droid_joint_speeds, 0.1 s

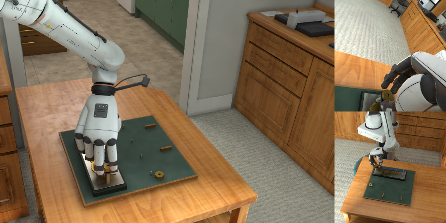R joints -48 37 94 -51 97 124, 457 298 105, 0 0 -100, -10 -100 0, 24, tips 18 42 177, 38 87 178, 7 89 178, -14 59 88, -31 58 79. Torso joints 520. Base. Camera 506 -515 792, 11 84 -53, 99 -9 7

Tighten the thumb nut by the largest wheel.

[0.00, 0.00, 0.00, 0.00, 0.00, 0.00, 0.87, 0.022, 0.036, 0.000, -0.010, -0.014, 0.001, -0.002, -0.019, 0.000, 0.000, 0.000, 0.000, 0.000, 0.000, 0.000, 0.000, 0.000, 0.000, 0.00]
